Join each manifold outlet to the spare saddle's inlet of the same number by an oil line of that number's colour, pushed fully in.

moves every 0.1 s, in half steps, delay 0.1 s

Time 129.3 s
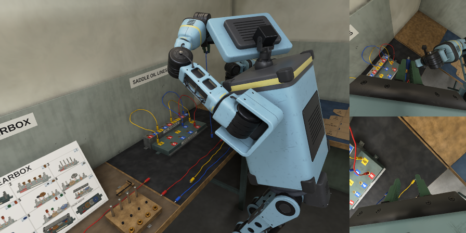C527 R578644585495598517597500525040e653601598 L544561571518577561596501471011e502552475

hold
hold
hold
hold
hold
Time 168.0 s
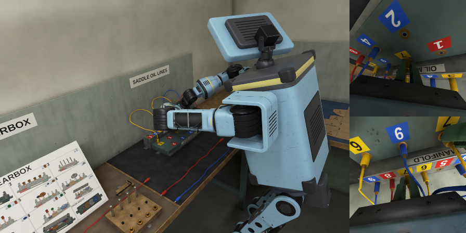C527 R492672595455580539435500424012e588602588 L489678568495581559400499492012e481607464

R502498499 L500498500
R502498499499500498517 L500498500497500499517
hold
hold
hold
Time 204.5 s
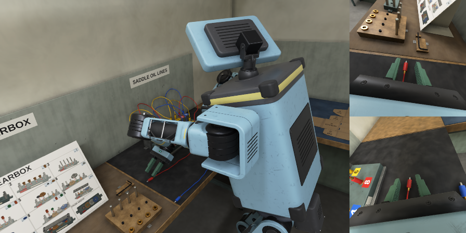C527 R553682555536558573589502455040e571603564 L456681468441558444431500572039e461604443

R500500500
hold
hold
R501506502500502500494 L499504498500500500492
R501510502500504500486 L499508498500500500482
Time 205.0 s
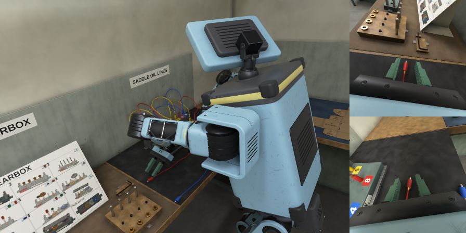C527 R552682555535557574590501457040e570603563 L456681468441558444431500572039e461604443

R500514504500506500500 L498512497
R500516504500506500500 L499516498
R499520503500504500500 L499520498
R500522500 L500522500500502500500
R500522500 L500522500e509510506
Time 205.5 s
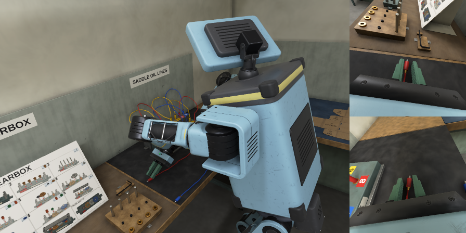C527 R552686556538557573588501453026e570606563 L456685467441557444431500572021e461606443

R500518500 L500518500e507506507
R498510501 L500510500
L502506499
hold
hold
R500500500500502500474 L500500500500500500479
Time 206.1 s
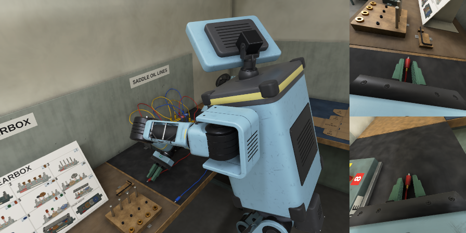C527 R552689556538557573588501453026e569608562 L456688467440557444432500573021e462608444

hold
hold
hold
hold
hold
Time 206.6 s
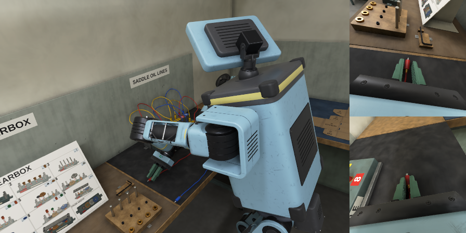C527 R552689556539557572588501452012e569608562 L456688467440557444432500573014e462608444

hold
hold
R499496498 L501494502
R498488497 L502486503
R495474492497498502500 L506474506502500496500
R492462484492498505500 L512462511507500493500
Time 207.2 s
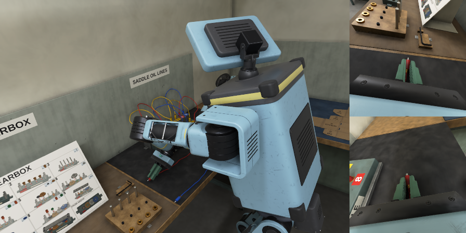C527 R552688556539557572588501452012e570607562 L456686467440558444432500573011e461606443

R490460480486500509500 L518460517511500488500
R489466479482502509500 L519466519512498485500
R490474480484500508500e514468510 L517474515511498488500
R493482485487500506500e509478506 L512482511511500491500
R495490492493500504500 L506492506506500494500
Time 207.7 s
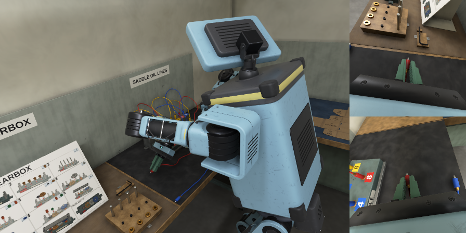C527 R549679551534569564588501453012e573599565 L461677471447569450431500573011e458599440

hold
hold
hold
hold
R500498500498502501500 L503496501502498499500
R501494497498506504500 L508492502505494497500
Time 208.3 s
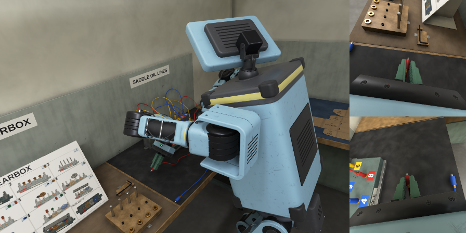C527 R549678550533571563588501452012e574599566 L461677472449571451431500573011e458599440

R498486494496514509500 L515486505510490496500
R497480492494520513500 L519480507513484494500
R496472490492524517500 L524474508516480492500
R495470489491528520500 L530472510518478491500
R492468488491530520500 L531472511519476493500
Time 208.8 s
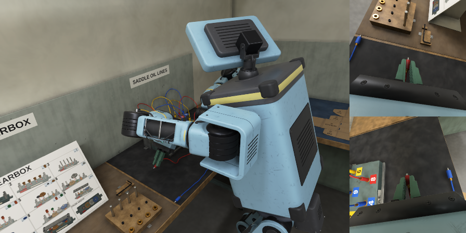C527 R548673548534577553578508438012e580596568 L466671474459579454422496563011e455596436

R492468488491530520500 L532470513521474492500
R492468488491528520500 L532470513521476492500e491482482
R494470487491528520500 L529470512521476492500e491482482
R494468487491530520500 L529470512520476490500e490486480
R492468488491530520500 L531470511520476490500
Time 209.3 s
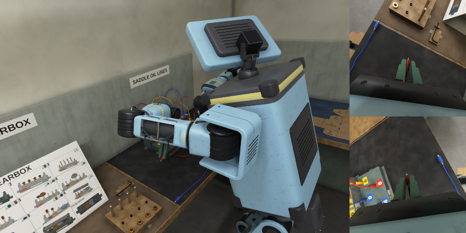C527 R547664545531587537556515419012e588592571 L474663477475589463410492542011e453592431

R491466489491528520500 L530468514521476492500
R492468488491528520500 L530468514521476492500
R492468488491530520500 L530468514520476490500
R491468489491530520500 L530468514520476490500
R491468489490530521500 L530470514520476490500
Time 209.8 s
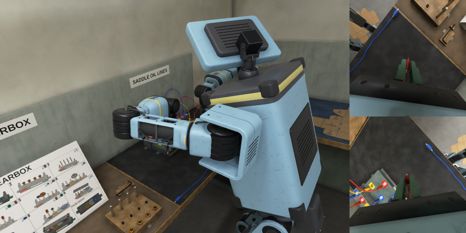C527 R544655541522595523529516406012e596590572 L483655480490597477402495520011e450590426

R491466489490528521500 L529468515519474493500
R491466489491528520500e530484502 L529468515521476492500
R491468489491530520500 L530468514521476492500
R489466490492530521500 L529468515520476490500
R486468492492528521500 L528468518520476490500
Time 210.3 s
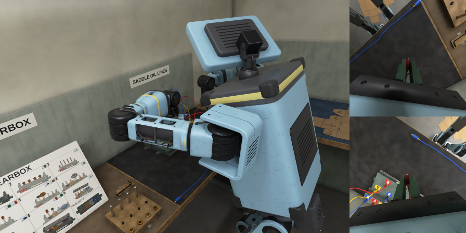C527 R542646539508599510499510401012e604587573 L491646484501600495400501497011e449588421

R475468502492528521500 L523470525521476492500
R461472513492528521500 L515472535523478495500
R439478534493526523500 L507478548521480496500e503490505
R420484549496522524500 L498484560521482499500
R412492559498516520500 L490490566519486500500
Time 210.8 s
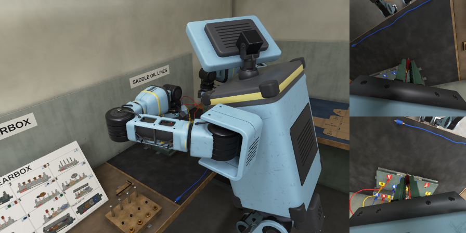C527 R531639543489599504473501404012e606586573 L495639494506599515403510477011e449586421

R409500562501512516500e464504499 L484496565517490501500
R409500562502512515500e457500496 L481498564517490504500
R410500564504510517500e456502495 L481500564515490505500
R410500564504510517500 L483498563514492503500
R411506566504510517500 L482504561514492503500
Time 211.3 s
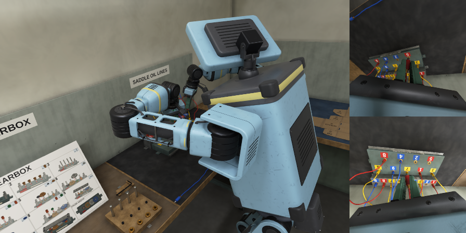C527 R507639559475597506462496408012e595587572 L491638511502596530406512469011e452588428

R413514560504508517500 L482514561516492506500
R421524555506508517500 L482530557517494508500
R439538541511506517500 L484550546515496509500
R456548528512502516500e481522496 L488562536514498510500e507530515
R469554518511500514500 L491568527512500511500e506530513
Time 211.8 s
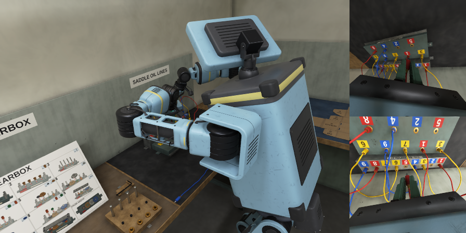C527 R487645573462591514456495410012e585593570 L486646526494591542407510466011e454594434

R477552512510500512500 L492566521510500512500
R480552510509500511500 L491568520509500511500
R480548510509500511500 L491566520509500511500
R480550510509500511500 L492566517509500511500
R482548509509500511500 L492560517509500511500
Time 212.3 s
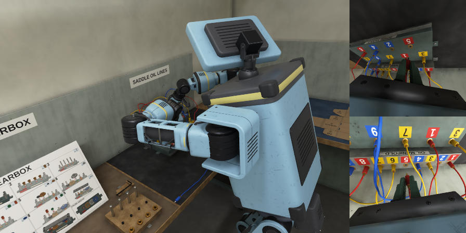C527 R481659577452585521456498410012e583601569 L484664532485585550406503466011e457605437

R486536509507500507500 L494546513507500507500e509526506
R492522505505500504500 L495530508505500504500e508514505
R497508502502500503500 L499512503
L500504500501500502500
hold
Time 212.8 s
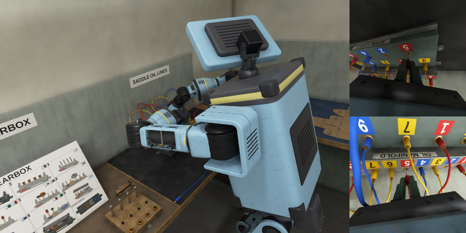C527 R478665578448581525457500410012e582605568 L483673534481582554406500467011e458609438

hold
R497510499501500502500 L503508501
R497520499502500503500 L504516500503500501500
R497520499 L502518499
R498512501 L500514500
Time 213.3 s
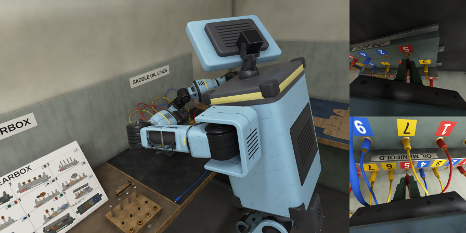C527 R478668578447580526457500410012e582607568 L483675534481581555406500467011e459611438

R500512500 L500512500
R500518500 L500516500
R502524499499500498500e494502499 L501522497497500499500
R504534500497500495500 L501530494494500499500
R506542498495500492500 L502538492492500495500
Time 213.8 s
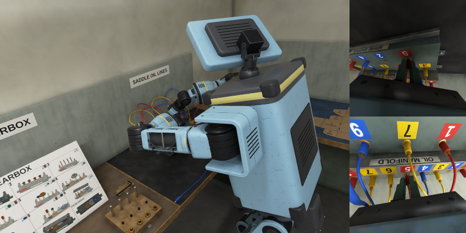C527 R478670578446580526457500410012e582607567 L483678534480581555406500466011e459613438

R509548499 L502542492
R509546499496500490500 L502536492491500496500
hold
hold
R504520500497500495500 L500518496493500497500e499498503
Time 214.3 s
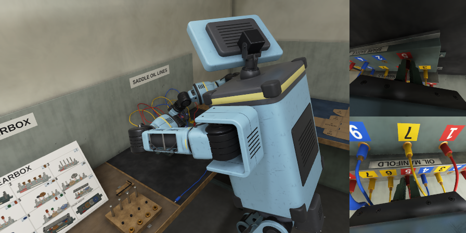C527 R478672578446580526457500410012e581608567 L483679534480581556406500466011e460614438

R503500501498500497500 L497504499497500499500e497492502
R502496499499500498500 L498500501
R502496499499500498517 L497500499497500499517
hold
L498500501500500500500
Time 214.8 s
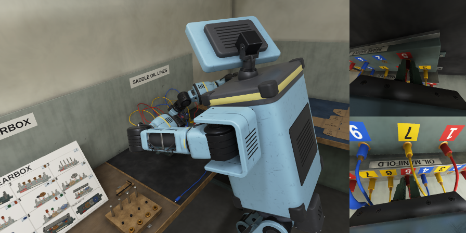C527 R478672578446580526457500410023e582608568 L483679534481581555406500467020e459613438

hold
L502500499
R510498496 L504496491
R520492490 L506490480
R534476483501498494500 L512476464494502502500
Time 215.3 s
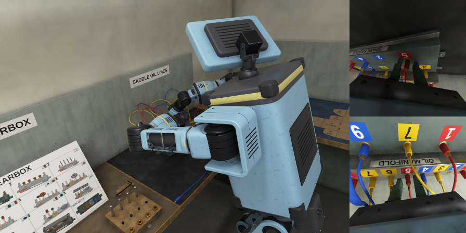C527 R479671577447580526457500410029e584607568 L483678533481581555406500467028e458612436

R545464478501492487500 L517464452485506502500
R550450478503486479500 L517450449476512503500
R550446478506484472500 L516446450470516505500e492434503
R549448476507482470500 L513450449468516506500
R552456474506480468503e504452502 L512460445465516505500
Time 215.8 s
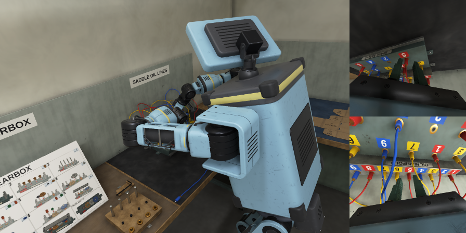C527 R490660573456586524465509407029e589599571 L487667522482588544404493475028e455602435

R559470470506482465500e506458501 L510476437465516505500
R566480465507482467500e507468500 L507490429465518505503
R571492462506482468500e510476501 L503504422465518505500
R572498461506482468505 L503510420465516505500
R574500460506480465500 L504514417467516507500
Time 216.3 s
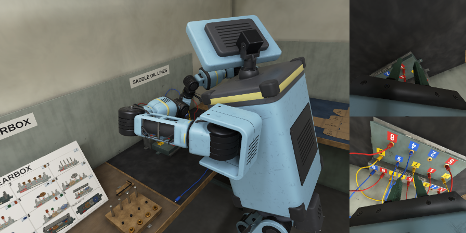C527 R508652563480595525488523403036e593588571 L489662502481597515402482496031e454591433

R576498459506480465500 L501514416467516507500
R574502460506482468500 L500514417465516505500
R574506463506482468503e499486498 L501514416465516505503
R574510463507482467500 L502512418468518506500
R572514464507482467500 L502512418468516506500e500494500
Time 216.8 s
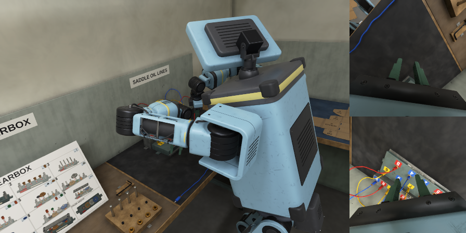C527 R528652553504596529513528405040e593585571 L490666480476596489404478517034e453590431

R570524465506482468500 L501512419465516505500e502494503
R567530467506482468500 L501510419465516505503
R568532469506482468500 L501508419467516507500
R566534470506482468500 L501510419468516506500
R565534468506482468500e468510494 L501510419467516504500
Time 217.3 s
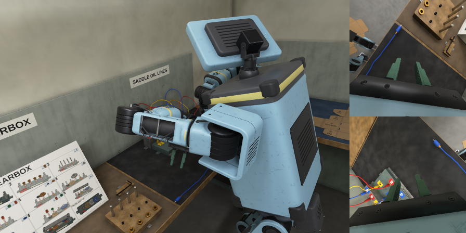C527 R547658544525589537537527411040e589588571 L490668458467587465409481538037e453590432

R565536468506482468500e454496487 L501510419465516505500
R564534471507482470500e453502485 L502508421467518507500
R564532471507482470500 L501508426468516506503
R565534468506482468500 L499518439470514505500
R562536470506482468500 L499526453470514505500
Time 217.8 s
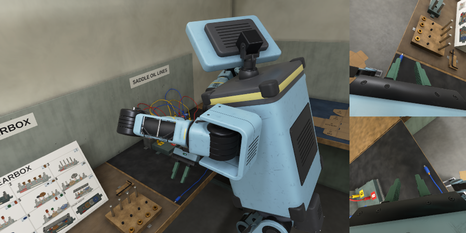C527 R563666536541578547557519420040e580589568 L490671439457574448417489554040e454594434

R550538475505482471500e446542475 L499534472474514504500
R537542484506484472500e436528467 L499538487479512504500
R522544491506486475500e443528465 L500532496483508504500
R512542497503488479500 L499520498489504502500
R504534500502492485500 L500510500496502500500
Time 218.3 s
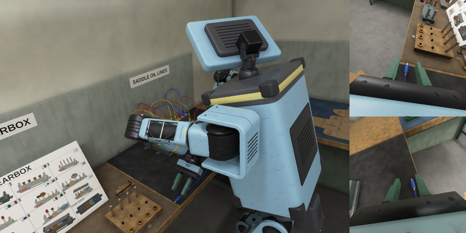C527 R575678531552561560573505432040e563602559 L489680432447558438424499565040e460605441

R501522502501494490500 L500504500
R500510500
hold
hold
R500504500500500500491 L499506503500500500490
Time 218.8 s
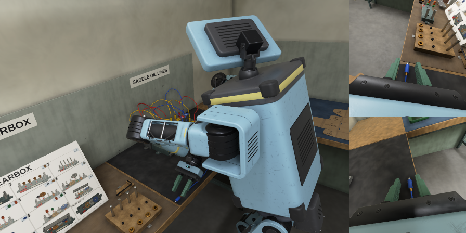C527 R575682531553558562576501435040e562605558 L489680432447557438424500565040e460605441

R500510500502500499482 L498514504500500500481
R500514500 L496518505
R499516498 L495520503
R501520497 L497522502
R500522500 L500522500
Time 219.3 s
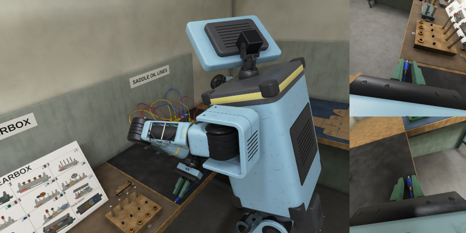C527 R575686531553557563576501435022e561608556 L488685432447557438424500565021e461608441

R500520500 L500522500
R500518500 L500518500
L500510500
hold
hold
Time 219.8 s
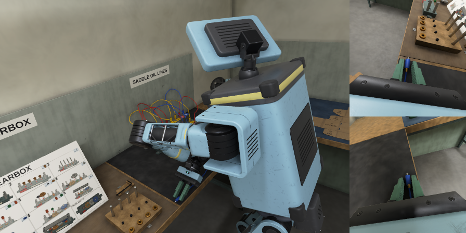C527 R575689531553557563576501435021e561610556 L488689432447557438424500565021e461611441

R500502500498500501479 L500502500500500500479
hold
hold
hold
hold
hold
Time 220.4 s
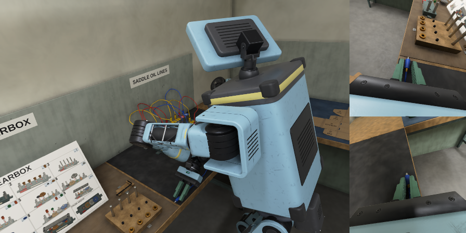C527 R576689530553557562576500435012e561610556 L488689433446557438424499565016e461611442

hold
hold
R498496501 L503496501
R497486499 L504488502
R494474494498500504500 L505474508503500498500e495474503
R489464486493500507500 L510462512507500493500
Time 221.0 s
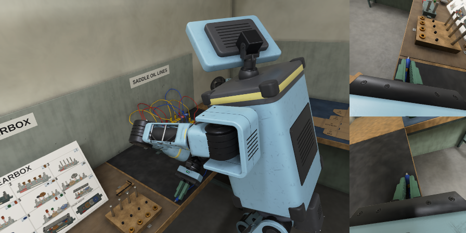C527 R575687530553558562576501435012e561608557 L489687433447558438424500565012e461609442

R484460482489500509500 L516460518512500490500
R483464480486500511500 L516466518515500486500
R487474483486500511500 L513474517513500487500
R491484489489500509500 L510482512509500492500
R494492494 L506490506507500496500
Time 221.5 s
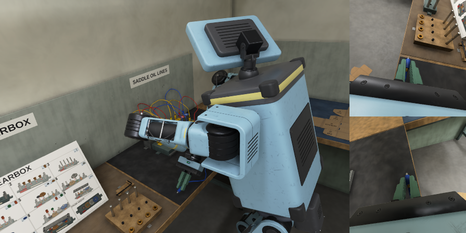C527 R571679526547569555576501435012e564600560 L493678437453569445424500565012e458601439

R498496497498500501500 L502496503
hold
R500500500
hold
R498500501498502501500 L501500502500498500500
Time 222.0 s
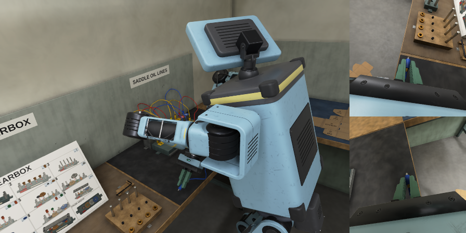C527 R571678525546570554576501435012e564600560 L493677438454571447424500565012e458600439

R496496500498504504500 L500496504503494501500
R493488500495506508500 L502488511507488500500
R488480500490510511500 L503482519513482501500
R485474502487514513500 L505476527517478501500
R482472502485518517500 L507470533520472502500
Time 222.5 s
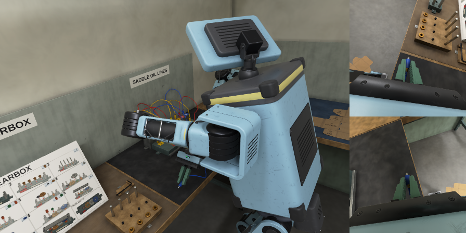C527 R568674525544577546570502429012e570595564 L494674442460575448417494555012e456597437

R479468501486518519500e547460522 L508468535521470503500
R479466501486518519500 L506468536523470502500
R478466502484520520500 L506468536523470502500
R478468502484520520500 L507466538523468502500
R478468502484518520500 L507466538523468502500
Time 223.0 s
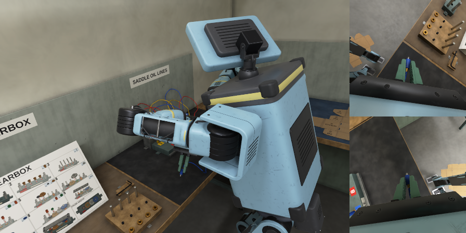C527 R563666526537589528557502418012e582588569 L496666451471584454406484530012e454592433

R478466502484518520500 L505468537522470500500
R477464501483520518500 L505468537522470500500e497472488
R477466501485520517500 L506466539523468502500
R475466502486518519500 L506466539523468502500
R476466503484518520500 L505468537523470502500
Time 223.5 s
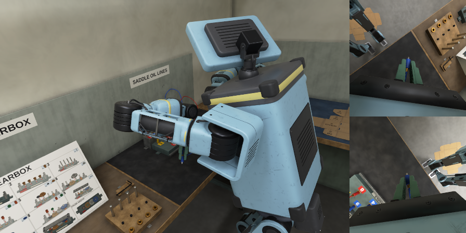C527 R556656526522597507540498409012e600583572 L498655462483593467402480495012e452584429

R478464502484520520500 L506466539523470502500
R477464501484520520500 L506466539523470502500
R475464502484518520500 L504466540522470500500
R474464504484518520500 L503466538522470500500
R473464505484518520500 L501466542523468502500
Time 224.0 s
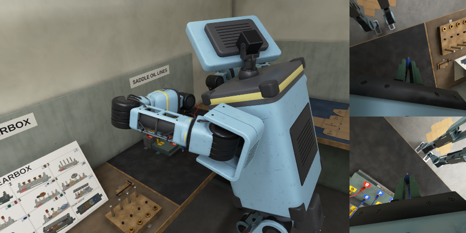C527 R549646527504599490525490404012e613582572 L499646472489598483408483464012e452579426

R470466505486518519500 L497468552524468504500
R463468512486518519500e524496497 L487470565524472504500
R451474519487518520500e518496498 L473476584522474505500
R445482525491514520500 L460482597520478506500e513492525
R446490530496510517500 L453490601518484505500e517496530
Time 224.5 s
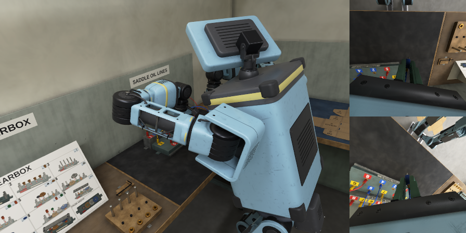C527 R540639530486597480512481403012e618582572 L495639489488599499421490440012e453576428

R444496531500506514500 L447494603516488506500e519500533
R444500531499506513500 L446500601516490506500e519508538
R446502530499506513500 L445502599514492508500e521512541
R447500532501506513500 L443502600513492506500e526514545
R447500532501506513500 L444498602514492508500
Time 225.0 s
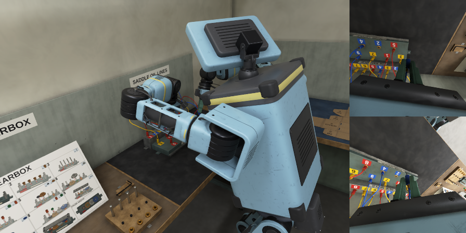C527 R523638539471594480508482402012e613583572 L479638519482598512429495430012e460577440

R447500532499504513500 L446500601514492508500
R446506530500504512500 L445506599514492508500
R446516530501506513500 L444512595513492509500
R448532523505504516500 L452526580514494510500e543526549
R456554516508502516500 L459542562516498514500
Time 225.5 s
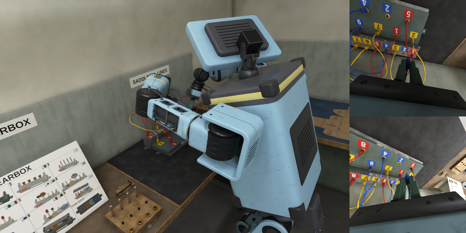C527 R509642547459590482507484402012e607586573 L465640544474594522435499424012e471584455

R465566508510502515500 L467552542514500515500
R472570504511502514500e484526501 L477554527511500514500
R475570502510500512500 L483556518510500512500
R478568502509500511500 L483556513510500512500
R478568502509500511500 L483552513510500512500
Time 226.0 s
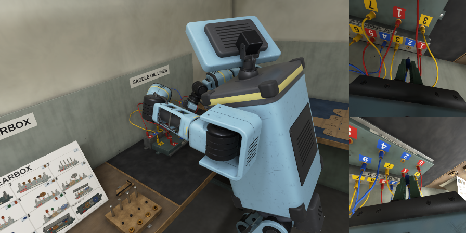C527 R501661548449585491507493400012e602594573 L458654551463587532435500424012e474593458

R479568501509500511500 L485552514509502511500
R482558502509502511500 L489544512508502509500
R487540501507502507500 L491532508506500506500e509514506
R493522500503500505500 L493516504503500505500
L497506502501500502500
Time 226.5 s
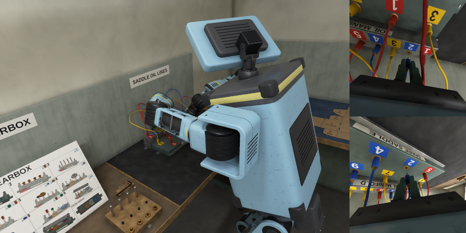C527 R497673549442582496507500400012e598602572 L455664554456582537435500424012e476598459

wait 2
R500500500
hold
R500506500 L502504499501500502500
R503514501500500504500 L506510498
R503518501 L506514498501500502500
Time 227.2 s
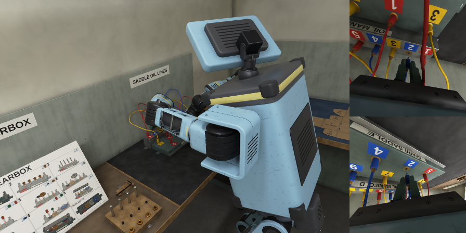C527 R497675548442581496508501400012e599604572 L455664554456582538435500424012e476599459

R501514502499500503500 L504512500
R498512501 L500512500
R500514500 L499514498
R502518499e494502499 L501520497
R504524500501500497500 L504530495498500497500
